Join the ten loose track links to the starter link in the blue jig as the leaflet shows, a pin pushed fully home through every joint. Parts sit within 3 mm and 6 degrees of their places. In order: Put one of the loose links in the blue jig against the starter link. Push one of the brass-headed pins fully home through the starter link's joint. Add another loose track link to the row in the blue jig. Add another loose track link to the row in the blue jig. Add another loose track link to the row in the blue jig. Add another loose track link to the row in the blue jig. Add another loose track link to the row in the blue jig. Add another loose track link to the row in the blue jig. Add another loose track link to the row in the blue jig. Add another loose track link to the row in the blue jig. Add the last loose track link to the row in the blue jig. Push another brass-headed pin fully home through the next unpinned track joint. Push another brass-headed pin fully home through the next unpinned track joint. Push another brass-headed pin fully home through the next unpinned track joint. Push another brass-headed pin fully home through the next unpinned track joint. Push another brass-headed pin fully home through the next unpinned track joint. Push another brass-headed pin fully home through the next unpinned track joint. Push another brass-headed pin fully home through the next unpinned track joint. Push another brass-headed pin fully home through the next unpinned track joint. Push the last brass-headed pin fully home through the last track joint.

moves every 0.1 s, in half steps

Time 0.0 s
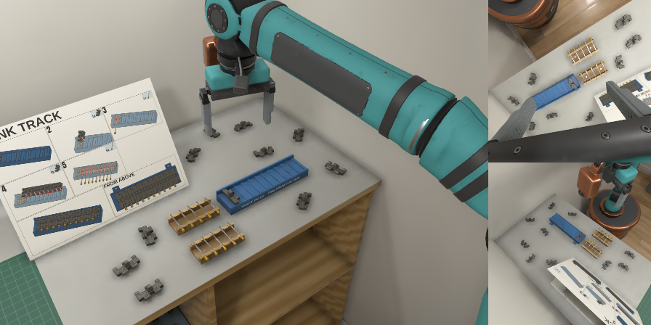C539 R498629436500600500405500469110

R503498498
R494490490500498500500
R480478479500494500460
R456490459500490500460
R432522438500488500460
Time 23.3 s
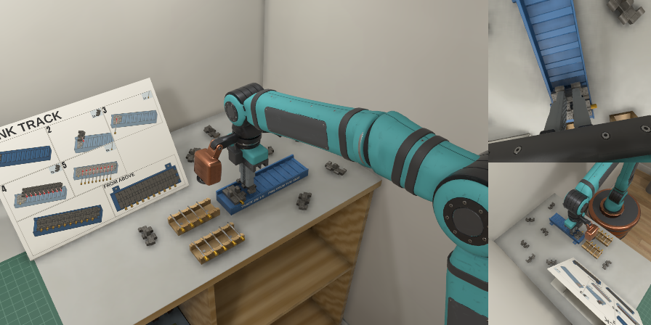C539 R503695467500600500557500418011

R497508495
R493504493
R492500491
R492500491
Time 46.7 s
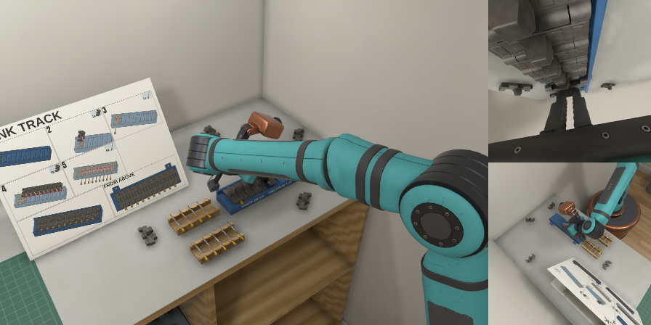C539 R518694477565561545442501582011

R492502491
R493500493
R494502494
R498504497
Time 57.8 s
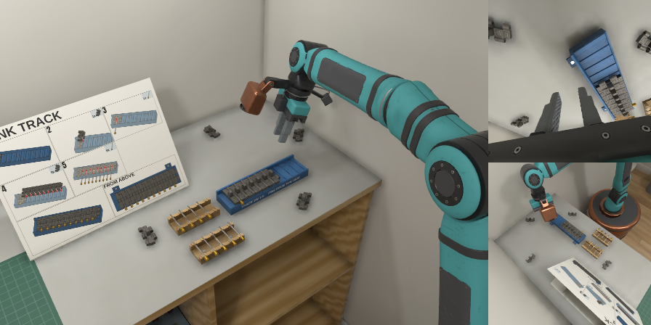C539 R526685505476597493523498403028

R558504645514554423500
R561512638509554422500
R565526629502554422500
R559538605497548429500
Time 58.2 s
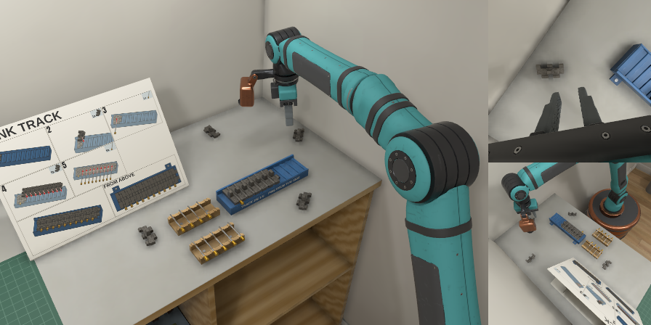C539 R535687526516599498493499400028

R549546569495540442500
R535542535497526460500
R522526513
hold
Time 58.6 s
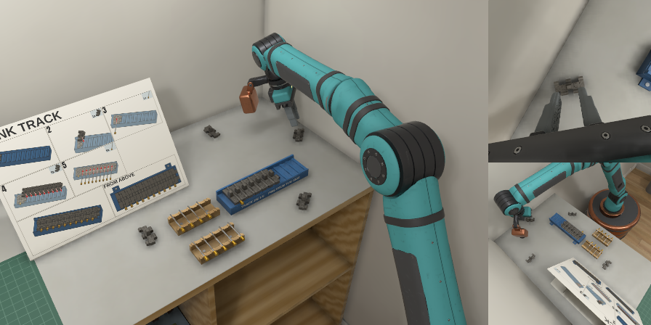C539 R540693533536593492478500402028

R504502500500502496500
hold
hold
R508516498500500500496
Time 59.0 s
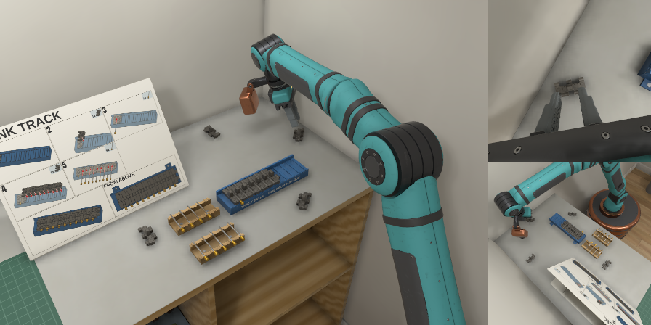C539 R541694533537593492478500402028

R514530496
R518542496
R517542494
R516532495
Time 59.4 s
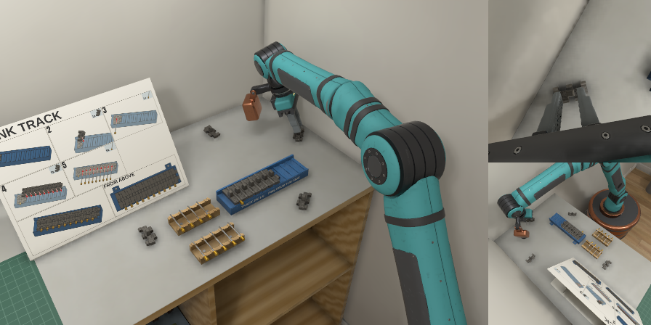C539 R543700533537593492478500402024

R511522495
R507512496
hold
hold
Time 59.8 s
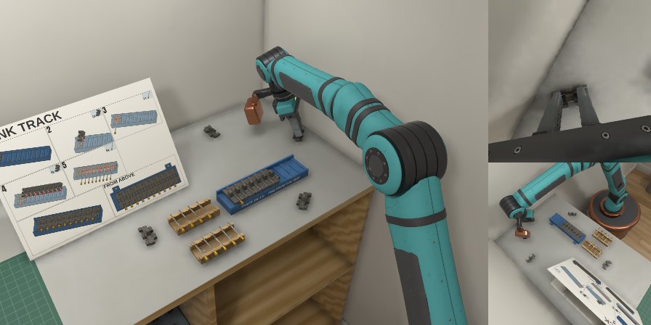C539 R544703532537593492478500402024

R502498499500500500476
hold
hold
hold
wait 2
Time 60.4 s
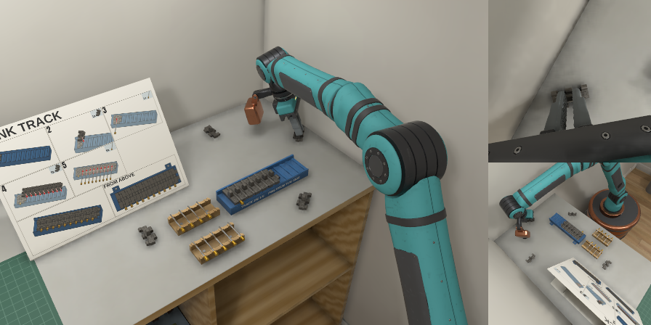C539 R544703532537593492478500402011

R497474490500520500500
R494452478501542502500
R487436459501568502500
R481436439500586500500
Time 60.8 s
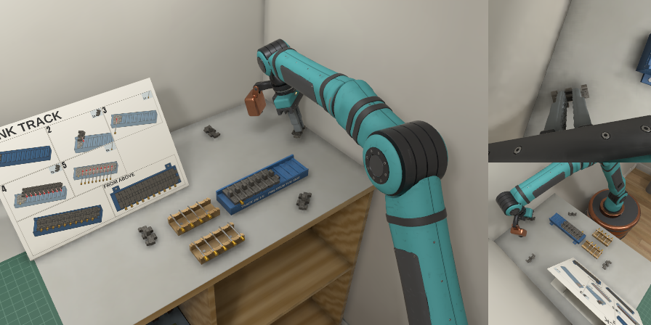C539 R543696529533593484456500410011

R474448422500596500500
R470458413499600498500
R468466409498600501500
R467470408498602501500
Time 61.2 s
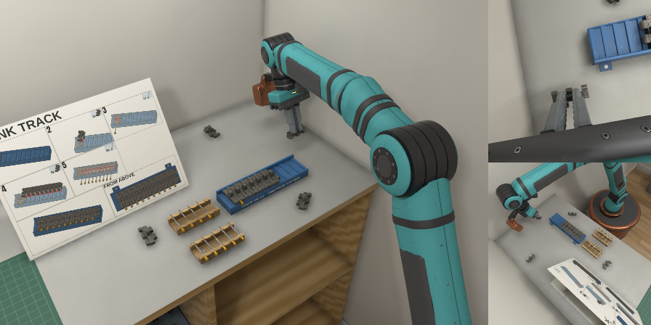C539 R538690516521593469416501445011

R465474409498602501500
R464476410498602501500
R465480411498602501500
R465482411498602501500
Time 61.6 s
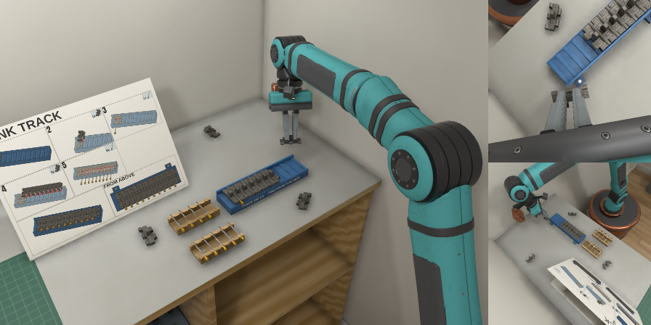C539 R533687502501593462400500498011

R465488411501602502500
R464492414501602502500
R465500416501602502500
R468512424500600500500
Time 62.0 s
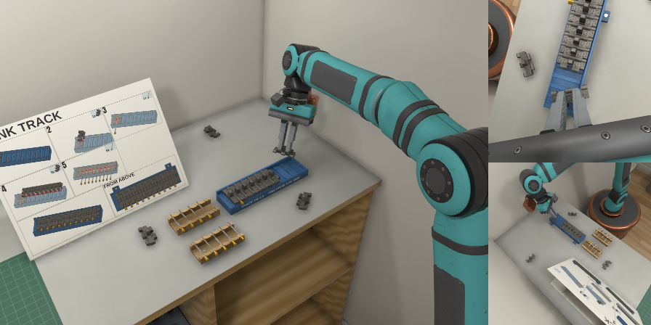C539 R527686488481593468414500551011

R475530440500590500500
R483542461500576500500
R491538482500550500500
hold
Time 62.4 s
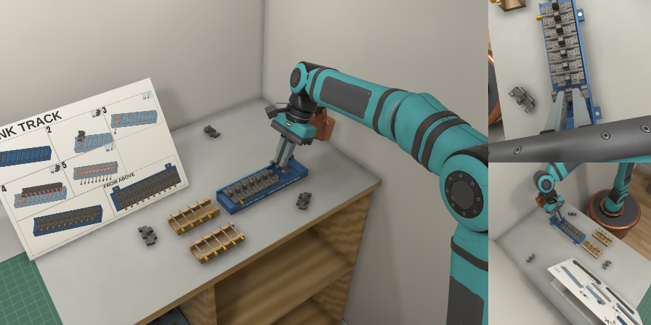C539 R524692482470593478440500580011

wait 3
R501496497
hold
R501496497
hold
R501496497
hold
hold
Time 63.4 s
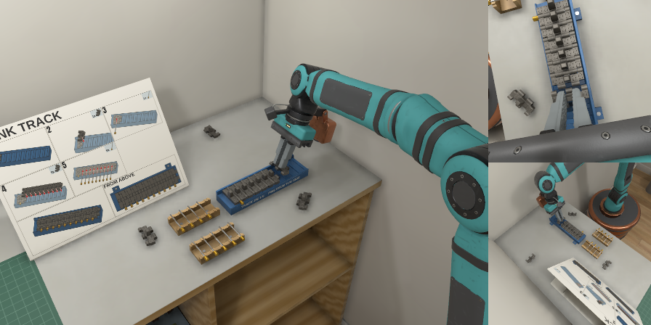C539 R524693482469593478442500581011

R501504497
R501512497
R501516497
R501516497
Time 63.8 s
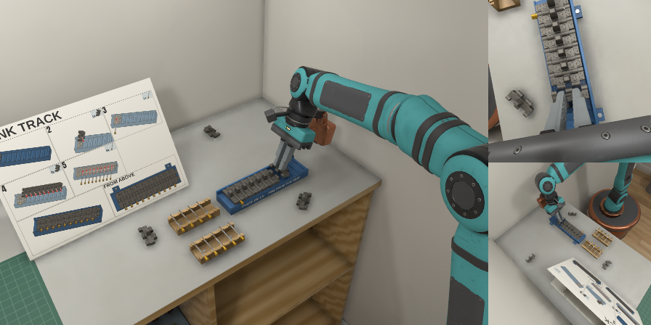C539 R524695482469593478442500581011

R497510495
R493504493
R490500492
R490500492
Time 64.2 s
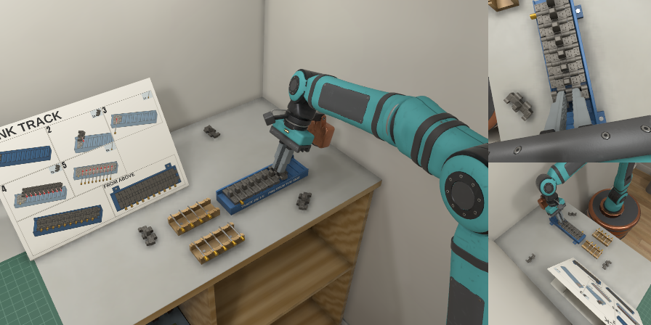C539 R523696481469593478442500581011

R494502494
R497506495
hold
hold
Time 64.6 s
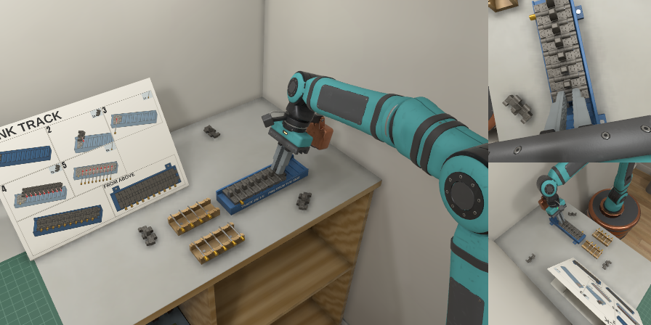C539 R523697481469593478442500581011

hold
R501498497501500502511
hold
hold
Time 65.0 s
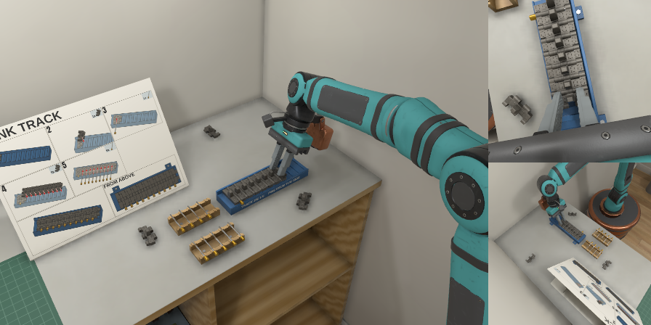C539 R522697480469593478442499581022

R502498499
R500494500
R498468501
R495440508502500496506
R473418533505500492500
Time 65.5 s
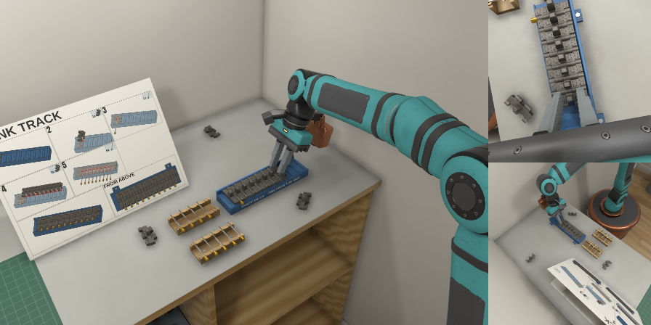C539 R522694481469593479442499581028

R450414563509500488500
R423430593509500485500
R407452613510500482500
R401470621512500481500
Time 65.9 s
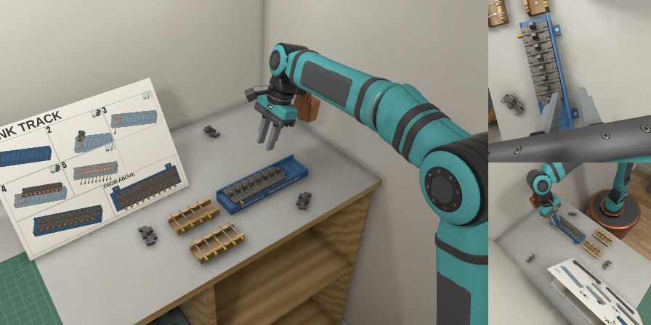C539 R513682493476596483442500581028

R398484625513500483500
R397494626513498483500
R397500626513498483500
R397510626513500483500
